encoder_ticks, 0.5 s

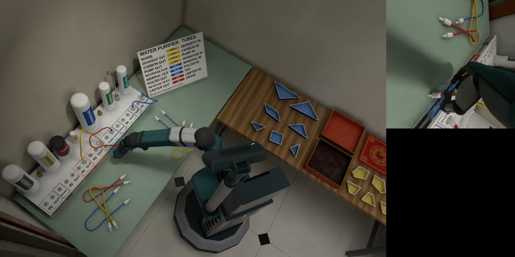R joints -58 29 95 25 -75, 410 505 58, 64 -7 -76, -40 82 -41, 15, tips 17 26 107, 17 68 108, 6 44 74. Torso joints 480. Base. Camera -260 534 1580, 38 -26 -89, -37 -92 11
1389,2383,3127,2329,1192,15,17,26,107,17,68,108,6,44,74,480,0,0,2048

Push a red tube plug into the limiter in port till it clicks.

1398,2403,3131,2306,1189,17,17,25,107,16,69,108,6,44,74,480,0,0,2048
